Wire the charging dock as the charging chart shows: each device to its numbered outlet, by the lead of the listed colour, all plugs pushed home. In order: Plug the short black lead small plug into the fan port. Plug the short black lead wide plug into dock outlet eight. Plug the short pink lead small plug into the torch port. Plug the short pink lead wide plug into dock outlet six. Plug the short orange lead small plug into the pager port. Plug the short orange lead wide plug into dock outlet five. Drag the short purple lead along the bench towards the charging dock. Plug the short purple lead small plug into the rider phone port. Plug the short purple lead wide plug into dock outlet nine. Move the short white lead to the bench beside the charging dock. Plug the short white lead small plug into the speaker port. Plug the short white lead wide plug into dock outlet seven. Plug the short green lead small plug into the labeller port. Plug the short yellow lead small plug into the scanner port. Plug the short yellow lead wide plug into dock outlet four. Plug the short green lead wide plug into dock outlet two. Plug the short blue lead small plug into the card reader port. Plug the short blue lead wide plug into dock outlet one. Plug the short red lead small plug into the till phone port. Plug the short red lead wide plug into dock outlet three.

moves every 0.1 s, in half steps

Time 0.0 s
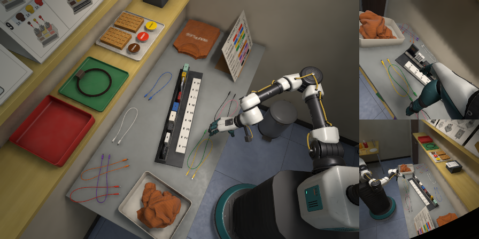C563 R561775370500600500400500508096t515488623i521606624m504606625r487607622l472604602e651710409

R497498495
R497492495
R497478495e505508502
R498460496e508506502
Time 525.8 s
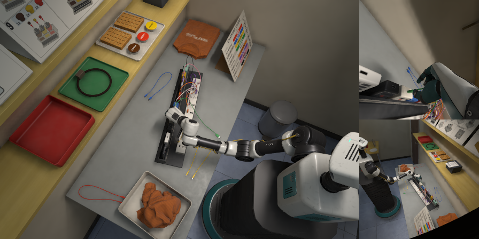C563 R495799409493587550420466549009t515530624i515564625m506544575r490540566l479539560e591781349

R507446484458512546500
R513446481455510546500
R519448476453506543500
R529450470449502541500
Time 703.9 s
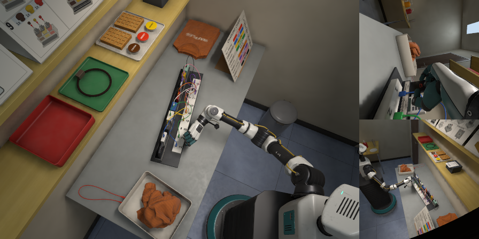C563 R515806374430568478489459410013t518527606i517567608m507543574r490540566l479539560e618785369

R552388553456510451500
R554398572460520450500
R553410587462530451500
R553420592464536454500
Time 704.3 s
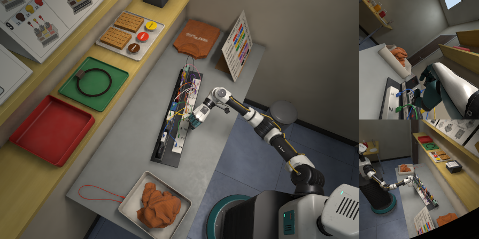C563 R526787389451580466459445427013t518527606i517567608m507543574r490540566l479539560e620772377

R553426595464540457500
R551428594463542461500
R548434586462544467500
R546438582463544471500
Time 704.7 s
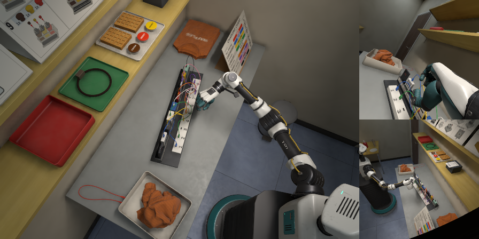C563 R536774407461582458428444459013t518527606i517567608m507543574r490540566l479539560e624761382

R541446570467538475500
R535456557473532481500
R521474532484520491500
R509488510
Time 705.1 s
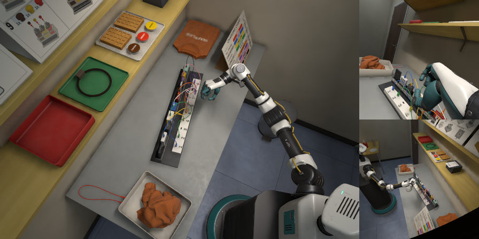C563 R542767418461578452417448482013t518527606i517567608m507543574r490540566l479539560e627755384

hold
hold
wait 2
R503496495
R503496492
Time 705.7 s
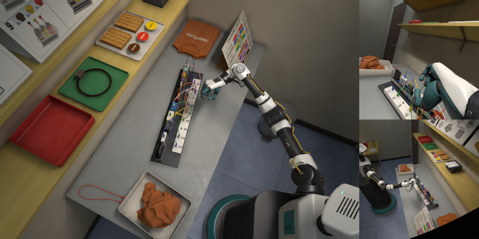C563 R542767418461578452417448482013t518527606i517567608m507543574r490540566l479539560e627755384

hold
hold
hold
B501500502
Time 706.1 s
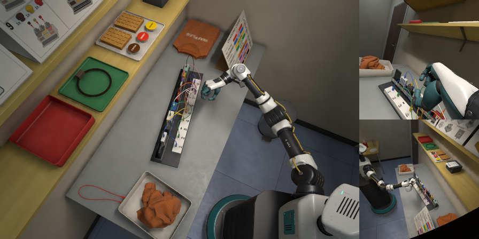C563 R542767417461579452417448482013t518527606i517567608m507543574r490540566l479539560e628755384

B502501510
B505501521
B508502533
B510503543
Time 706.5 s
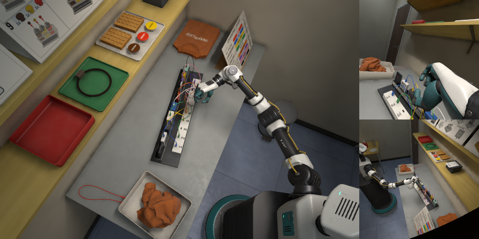C563 R530767411464578449418447477013t518527606i517567608m507543574r490540566l479539560e620755384

B512504554
B514505562
B517505570
B518506575
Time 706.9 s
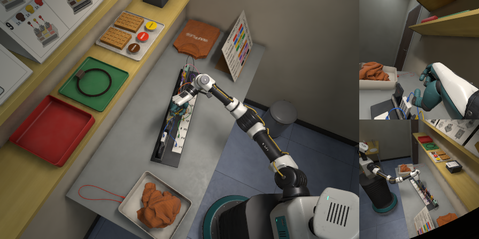C563 R497767388474578444424448462013t518527606i517567608m507543574r490540566l479539560e593755379

B518506580
B519506583
B519506585
B519507584
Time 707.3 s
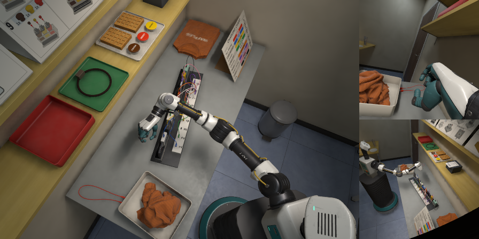C563 R462767351488578439435448445013t518527606i517567608m507543574r490540566l479539560e558755365

B519507583
B519506579
B517505573
B515505565
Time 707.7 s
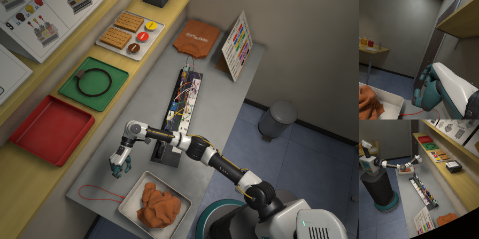C563 R439767310502579438448448432013t518527606i517567608m507543574r490540566l479539560e528755343

B513504558
B511504549
B509503539
B507502526
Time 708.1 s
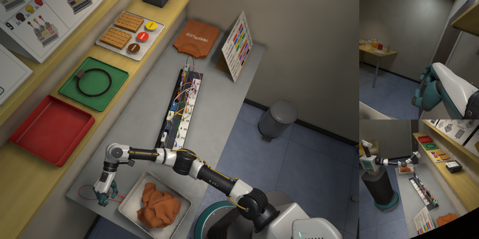C563 R429767283510579439457448426013t518527606i517567608m507543574r490540566l479539560e512755327

B504501515
hold
hold
hold
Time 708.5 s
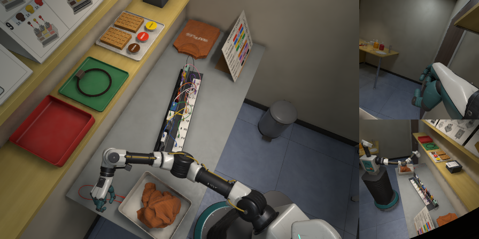C563 R429767280511579439459448426013t518527606i517567608m507543574r490540566l479539560e510754323

hold
hold
hold
R504504499e497508496
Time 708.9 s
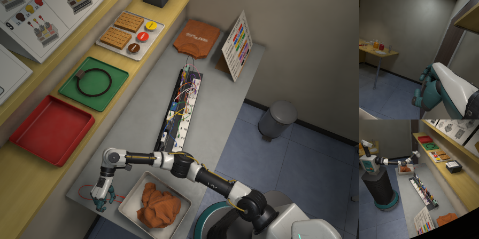C563 R428767280510579439459448426013t518527606i517567608m507543574r490540566l479539560e510755323

R506520499e496522498
R504538499e496538500
R504552499e498546502
R504554499500500500500e498548502
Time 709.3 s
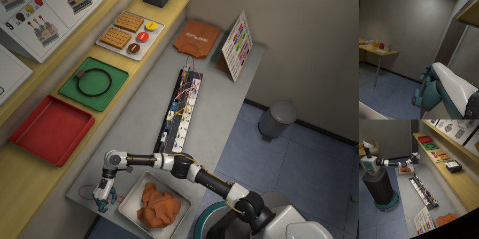C563 R428776280511579439458448425013t518527606i517567608m507543574r490540566l479539560e510761323

R504550499e498546504
R504542499500500500500e498544504
R506542499e498542504
R506538501e497540506
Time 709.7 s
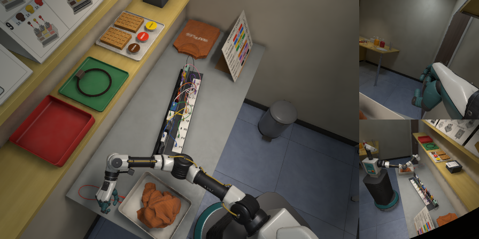C563 R428787280511579439458448425013t518527606i517567608m507543574r490540566l479539560e510770325

R506538501e497538506
R506538501e499538506
R506528499e499532508
Re499522506
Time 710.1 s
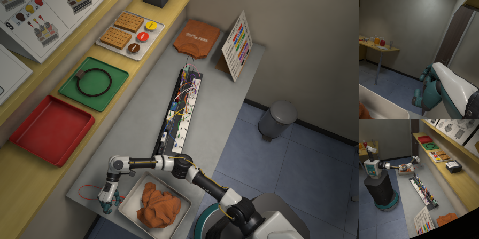C563 R428794280511579439458448425013t518527606i517567608m507543574r490540566l479539560e510776327

R506496501500500502500
hold
hold
hold
